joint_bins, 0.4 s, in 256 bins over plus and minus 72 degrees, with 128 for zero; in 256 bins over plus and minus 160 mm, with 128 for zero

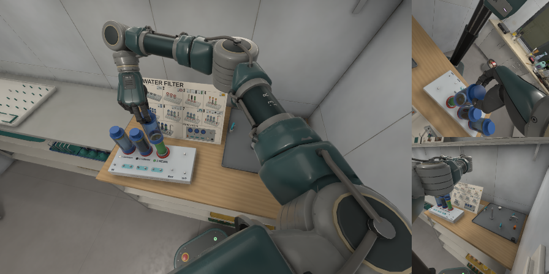R joints 89 17 -89 59 122 -106 -113, 542 -23 329, 1 0 -100, -95 32 -1, 32, tips 15 22 124, 24 69 125, 6 70 125, -10 43 56, -22 42 51. Torso joints 830. Base. Head -27 56. Camera 119 -35 740, 50 -25 -83, -45 -89 0

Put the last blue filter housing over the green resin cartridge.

121 127 127 126 123 133 123 47 128 128 128 128 128 128 128 128 128 128 128 128 128 128 128 128 128 128 128 128 128
